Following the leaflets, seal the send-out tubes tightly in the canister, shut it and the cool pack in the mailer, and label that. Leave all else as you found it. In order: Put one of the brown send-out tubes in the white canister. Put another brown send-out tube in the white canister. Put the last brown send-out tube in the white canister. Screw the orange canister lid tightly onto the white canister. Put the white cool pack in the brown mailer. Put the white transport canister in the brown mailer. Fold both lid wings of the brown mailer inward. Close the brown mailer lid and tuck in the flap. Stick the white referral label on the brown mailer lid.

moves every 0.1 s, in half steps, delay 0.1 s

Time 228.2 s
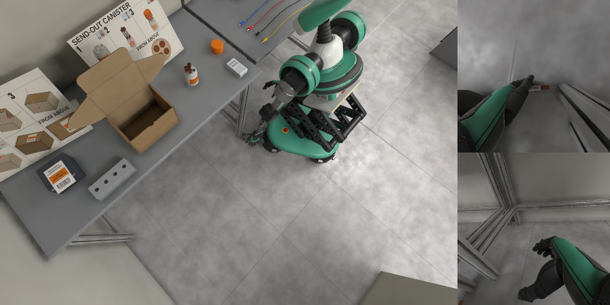C571 R591897517450575457441507580085t515497624i521596626m504597626r488597622l472597606e690806496 L555940447491563577498422563028t555396574i526359600m505347602r483355597l460377586e568807421

hold
L497498495500496500500
L492498488498490501500
L491498482498480501500
L495498483499474498500
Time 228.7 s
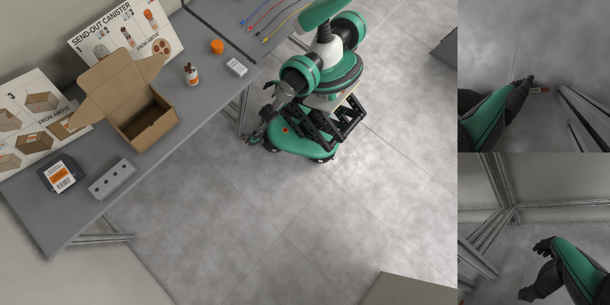C571 R591897517450575457441507580085t515497624i521596626m504597626r488597622l472597606e690806496 L554940445486563576494422563028t555396574i526359600m505347602r483355597l460377586e568807419

L495498481501468498500
L495498481501466498500
L496498485499466498500
L496498485499466498500
L494498487500464500500
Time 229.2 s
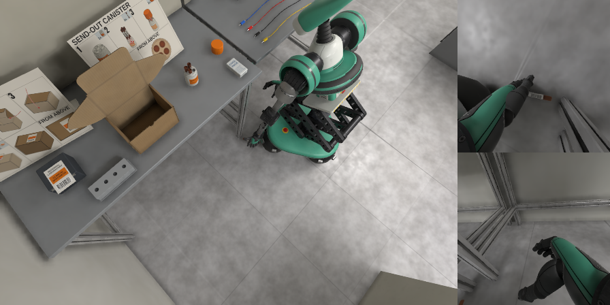C571 R591897517450575457441507580085t515497624i521596626m504597626r488597622l472597606e690806496 L552940441466563570475422558029t555396574i526359600m505347602r483355597l460377586e570807415

L494498487502462499500
L493500489502462499500
L491500490502462499500
L492500492502462499500i500499499
L492498492502462499500e497500503
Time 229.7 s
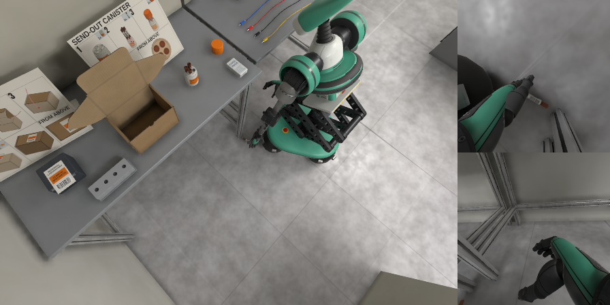C571 R591897517450575457441507580085t515497624i521596626m504597626r488597622l472597606e690806496 L549939437446562556457422545029t555396574i526358600m505347602r483355597l460377586e571807415

L492498494502466499500e495500505
L492498494502474499500i500499498
L497500497502486499500
hold
Li500500499
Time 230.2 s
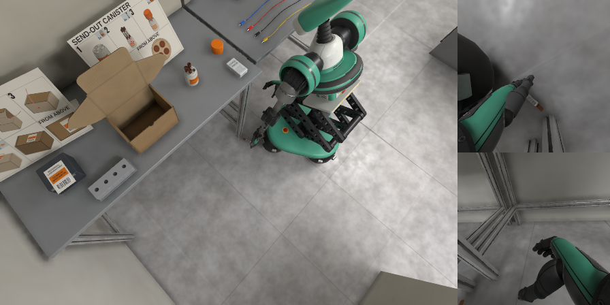C571 R591897517450575457441507580085t515497624i521596626m504597626r488597622l472597606e690806497 L548939436436562546449421535028t555396574i526359601m505347602r483355597l460377586e571807415

hold
Li500499499
L499500502502498499500i501496495
L500500506503498497500
L498502509505496497500
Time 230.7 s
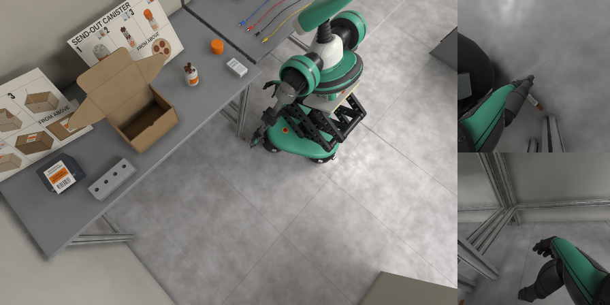C571 R591897517450575457441507580085t515497624i521596626m504597626r488597622l472597606e690806497 L548939436436562546448421534028t555396574i526360601m505347602r483355597l460377586e571807415

L497502511505496497500i500497496
L498502509503496497500
L494498508502500499500
L489498505501502504500
L483496507500504506500
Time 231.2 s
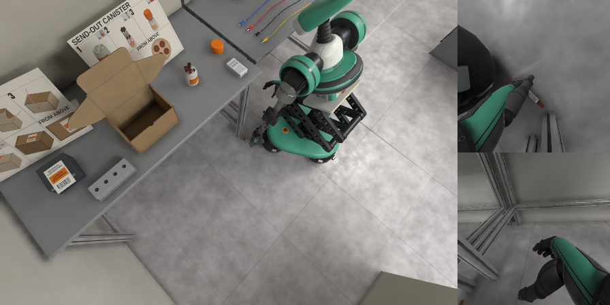C571 R591897517450575457441507580085t515497624i521596626m504597626r488597622l472597606e690806497 L546940438436561547447421531028t555396574i526360601m505347602r483355597l460377586e572808416

L484496509500504506500
L480496510500506506500
L482496509500504506500
L482496509500504506500
L483496507501504504500
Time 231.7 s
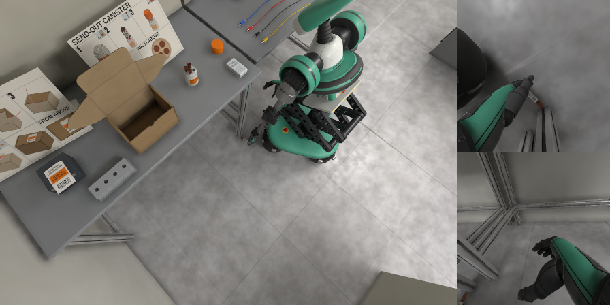C571 R591897517450575457441507580085t515497624i521596626m504597626r488597622l472597606e690806497 L542939441435558549453418533028t555396574i526360601m505347602r483355597l460377586e571808418

L487498506501504504500
L492498502
L494498502499504502500m500502502
L493498498499506504500
L493498498499508504500m500503504
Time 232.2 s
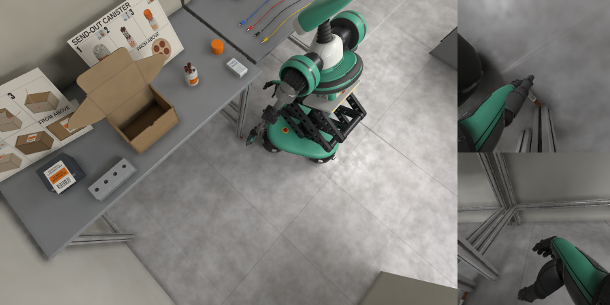C571 R591897517450575457441507580085t515497624i521596626m504597626r488597622l472597606e690806497 L540938441436557551455418535029t555396574i526360601m504344599r483355597l460377586e571808419

L495496497499508504500
L493496496499508504500m500504505
L495496495500508506500
L496496499499508504500
L496496499m500505506
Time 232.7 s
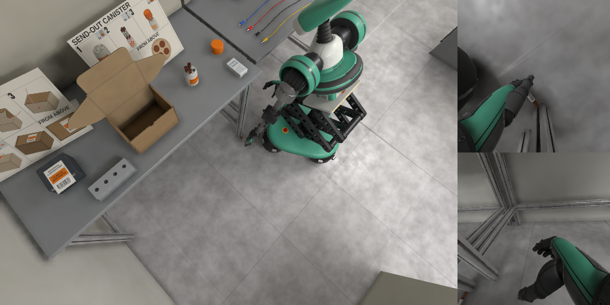C571 R591897517450575457441507580085t515497624i521596626m504597626r488597622l472597606e690806497 L539938440438556555461417540029t555396574i526360601m504344599r483355597l460377586e571808419

L496498501501502502500m500506506
hold
Lm500506507
hold
L499498502
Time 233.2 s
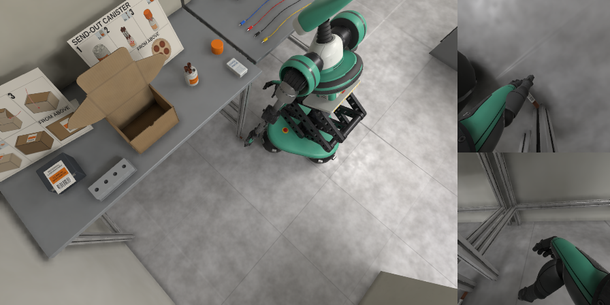C571 R591897517450575457441507580085t515497624i521596626m504597626r488597622l472597606e690806497 L538938440438556555461417540029t555396574i526359601m504345600r483355597l460377586e571808419

L504498499m500507508
L507496496
L507494496502500501500
L504494499501502502500
L501494502501504502500m500505504
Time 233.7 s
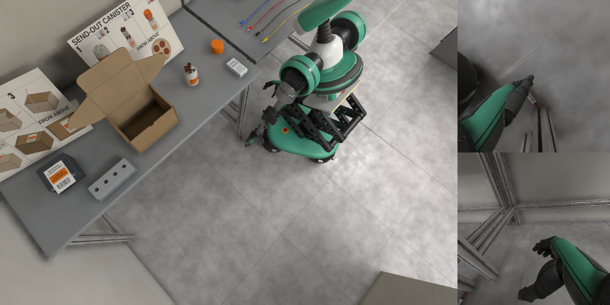C571 R591897517450575457441507580085t515497624i521596626m504597626r488597622l472597606e690806497 L540938439438556556462417540027t555396574i526359601m504348604r483355597l460377586e571808418

hold
L495496505m500503503
L492496510m500504504
L489496513
L491498513m500504504
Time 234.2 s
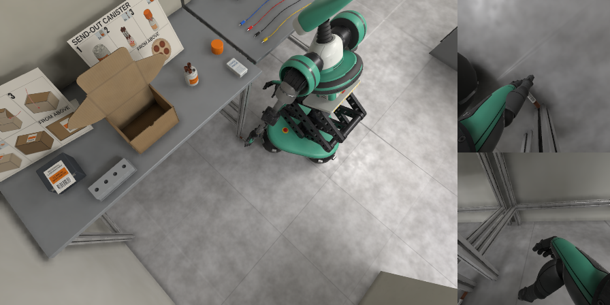C571 R591897517450575457441507580085t515497624i521596626m504597626r488597622l472597606e690806497 L539937439439556557462417541028t555396574i526359601m504346601r483355597l460377586e570807417

L492496510
L494492508502500501500
L495488505m500506507
L497486505m500506507
L497486505
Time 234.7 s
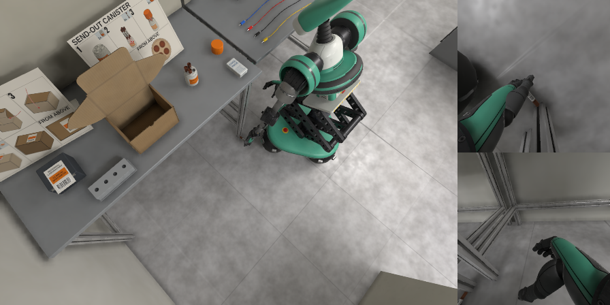C571 R591897517450575457441507580085t515497624i521596626m504597626r488597622l472597606e690806497 L538936440440556557462417541030t555396574i526359601m505344599r483355597l460377586e569806415

L497486505m500507508
L495486505
L495486505m500507509
L496486507m500508509
L498488507m500510511
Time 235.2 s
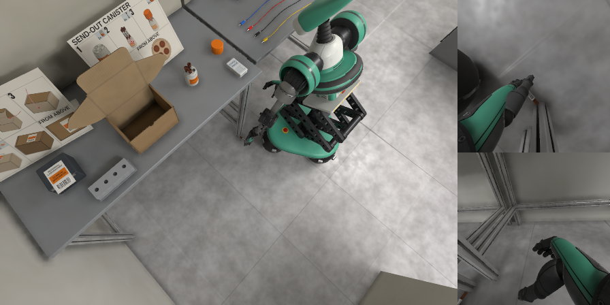C571 R591897517450575457441507580085t515497624i521596626m504597626r488597622l472597606e690806497 L538934440440556557462417542030t555396574i526359600m505344599r483355597l460377586e565804411

L495488505
L496490507
L496492507m499510510
Lm499510511
Lm499510511
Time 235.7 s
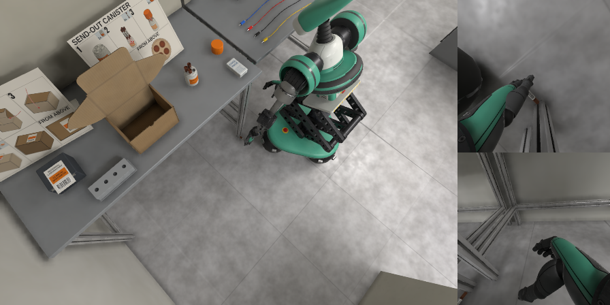C571 R591897517450575457441507580085t515497624i521596626m504597626r488597622l472597606e690806497 L538933440440557556462418542029t555396574i526359600m505346601r483355597l460377586e563803409

hold
Lm499509510
L496494507m499509509
L494490508
L494486510
L492484510m500511510
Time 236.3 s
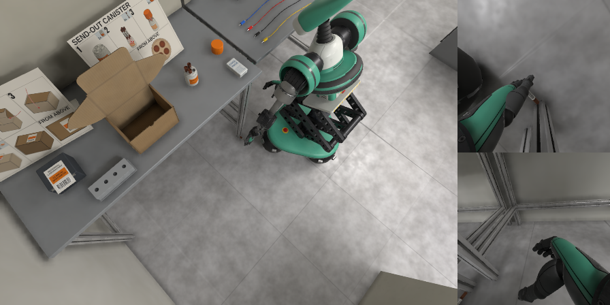C571 R591897517450575457441507580085t515497624i521596626m504597626r488597622l472597606e690806497 L538932440440557556462418542029t555396574i526359600m504346601r483355597l460377586e563803409

L492482510
L492482510
L491480511m500511511
L491482513m500511511
L489482513
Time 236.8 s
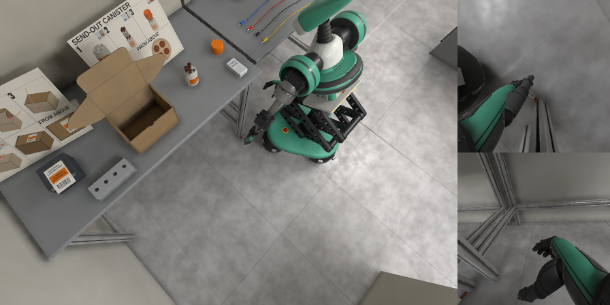C571 R591897517450575457441507580085t515497624i521596626m504597626r488597622l472597606e690806497 L538929441440557556461418542028t555396574i526359600m504348602r483355597l460377586e559800406

L491484513m500510510
L491486511m500509509
L491488513
L491490511m500507507
hold
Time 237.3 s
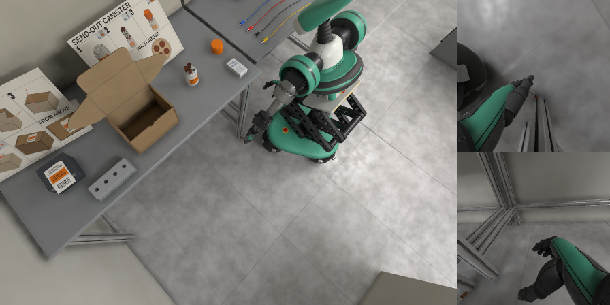C571 R591897517450575457441507580085t515497624i521596626m504597626r488597622l472597606e690806497 L537925442440557556461418542027t555396574i526359600m505349604r483355597l460377586e555797404

Lm500506506
Lm499506506
Lm499506506
L496498507m499505506
L494496510
L492492510m499505506
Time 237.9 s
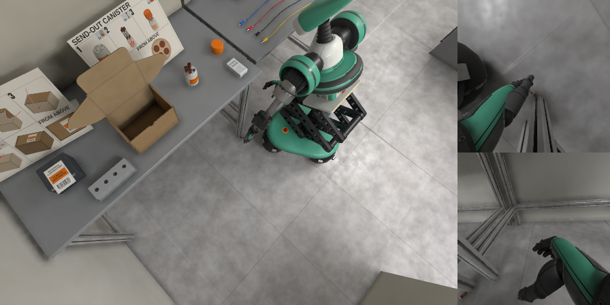C571 R591897517450575457441507580085t515497624i521596626m504597626r488597622l472597606e690806497 L537924442440557556462418542028t555396574i526359600m504347603r483355597l460377586e555797404

L492488510m500508508
L491486511m500509509
L489486511m500509509
L487488512505500505500m500507506
L489488513m500506505
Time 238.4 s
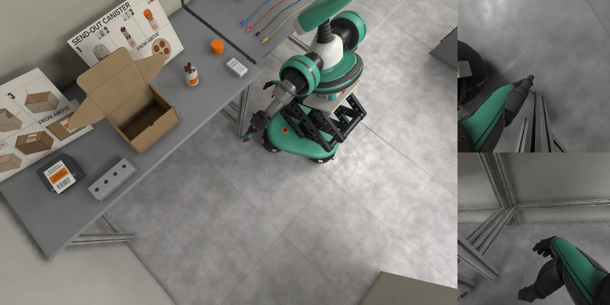C571 R591897517450575457441507580085t515497624i521596626m504597626r488597622l472597606e690806497 L535921443440557557462418542028t555396574i526359600m504349604r483355597l460377586e553795403

L489486513m499504504
L487486514506500507500m499503502
L489488511506500507500
L492490510506500507500i500500499m500503502
L492492510m500504504
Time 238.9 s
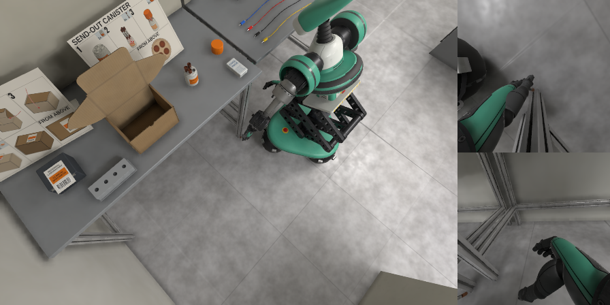C571 R591897517450575457441507580085t515497624i521596626m504597626r488597622l472597606e690806497 L533918445439554558464416540028t555396574i526359600m504348603r483355597l460377586e551793401

Li500500499
Li501496495m500504504
L497498503
Lm500504505
Lm499503504
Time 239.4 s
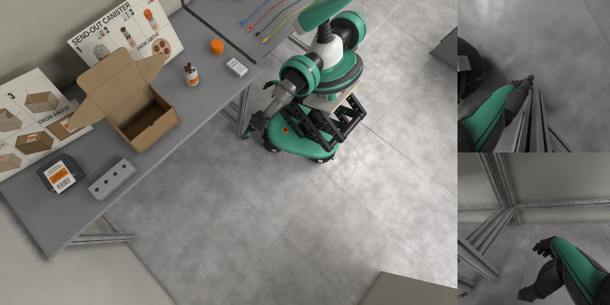C571 R591897517450575457441507580085t515497624i521596626m504597626r488597622l472597606e690806497 L533918446439553558464416540027t555396574i526360601m505349603r483355597l460377586e551793401

Lm499503504
L497500505m499503504
L495498505m500502503
L494496508m500501502
L490494509503498505500
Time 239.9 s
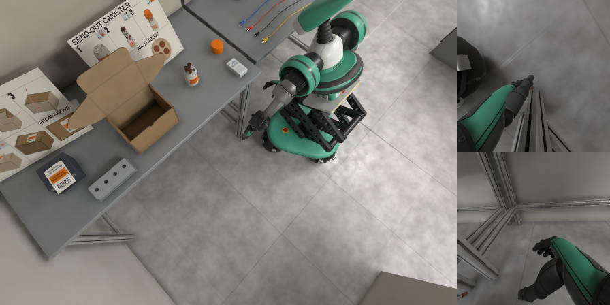C571 R591897517450575457441507580085t515497624i521596626m504597626r488597622l472597606e690806497 L533917446439553558464416540028t555396574i527360601m504347603r483355597l460377586e551793401

L491494511m500501501
L491492511505500503500
L491492511m500503503
L491494511m500502502
L491496511503500503500m500503503
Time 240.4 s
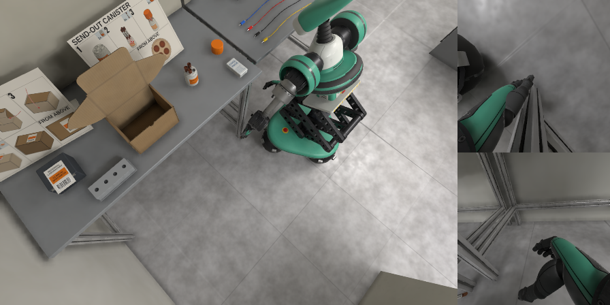C571 R591897517450575457441507580085t515497624i521596626m504597626r488597622l472597606e690806497 L531915448438552559465415539029t555396574i527359601m505346601r483355597l460377586e550792401

L490496509
L492496508m499504504
L492496510503500503500
L494498508
Lm500502503
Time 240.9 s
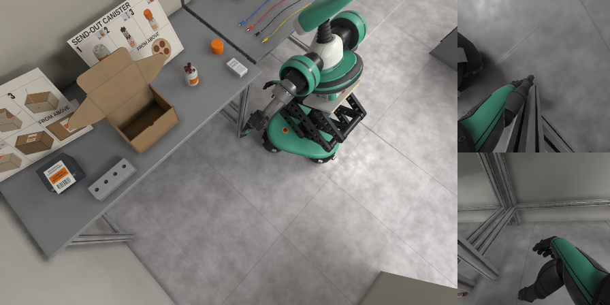C571 R591897517450575457441507580085t515497624i521596626m504597626r488597622l472597606e690806497 L529914450438551559465414538027t555396574i527359601m504348603r483355597l460377586e549792401

Lm500502503
Lm500501501
hold
Lm499499499
L497500505
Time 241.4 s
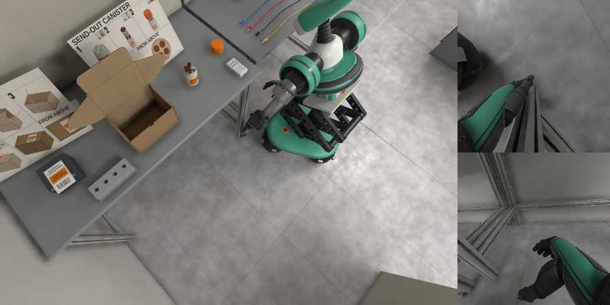C571 R591897517450575457441507580085t515497624i521596626m504597626r488597622l472597606e690806497 L529914450438552559465414538027t555396574i527359601m504348603r483355597l460377586e549792401

L495498505505500505500
L494496508m499500500
L493498506505500505500
L492498508m500501500
L494498508503500505500
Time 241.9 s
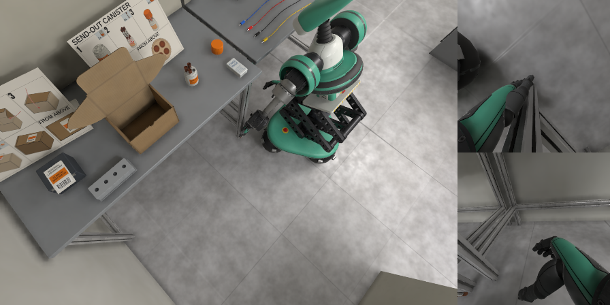C571 R591897517450575457441507580085t515497624i521596626m504597626r488597622l472597606e690806497 L527913451437550560467413537028t555396574i527359601m504347602r483355597l460377586e549792401

L492498510505500505500
L494498508505498505500m500501502
L495498505
L497500505503500505500
Lm500497497
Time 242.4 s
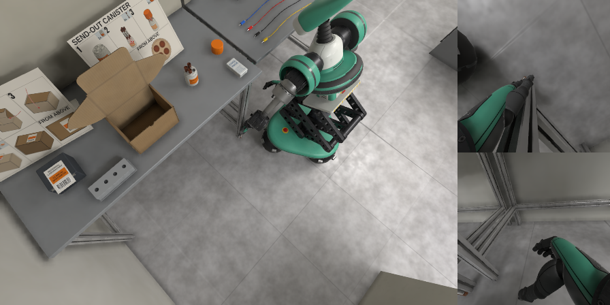C571 R591897517450575457441507580085t515497624i521596626m504597626r488597622l472597606e690806497 L526912453436547560468412535027t555396574i527359601m504349605r483355597l460377586e549792401

hold
L499502502m500497497
Lm500497497
hold
Lm500499499
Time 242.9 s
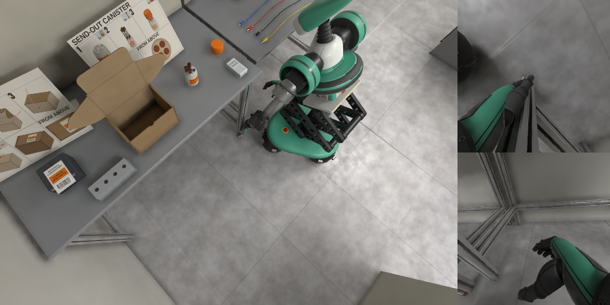C571 R591897517450575457441507580085t515497624i521596626m504597626r488597622l472597606e690806497 L525912453435546561469411535028t555396574i527359600m505347603r483355597l460377586e549792401

L500502500m500501500
hold
L498500501m500499498
L498498501m500496495
hold
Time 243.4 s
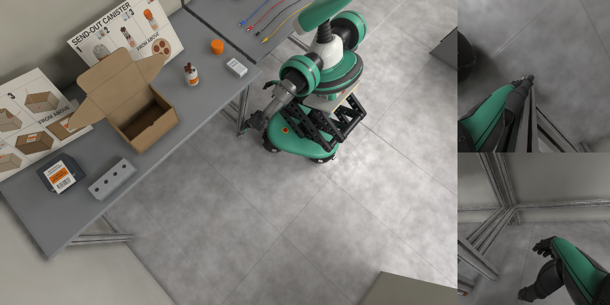C571 R591897517450575457441507580085t515497624i521596626m504597626r488597622l472597606e690806497 L525912453435546561469411535028t555396574i527359600m505347602r483355597l460377586e549792401

L500496500m499497497
L500492500
L502490499m499500500
L505488497m500502502
L508486492m500502503
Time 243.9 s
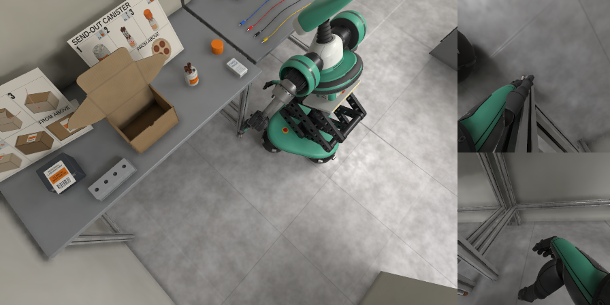C571 R591897517450575457441507580085t515497624i521596626m504597626r488597622l472597606e690806497 L525910453435545561470411534030t555396574i527359600m504344599r483355597l460377586e549791400

L513484488
L518488481
L522492475m501500499
L524496473
L522498473e503494487
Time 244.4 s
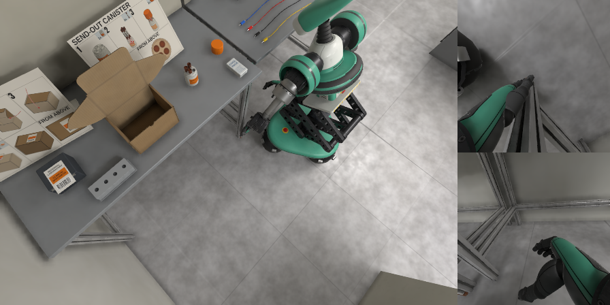C571 R591897517450575457441507580085t515497624i521596626m504597626r488597622l472597606e690806497 L530907448435545561470411534028t555396574i527359600m505347603r483355597l460377586e550788395

L518498481m500499498
Lm500498497
hold
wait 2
L508504498490510503500
L515506494481520505500
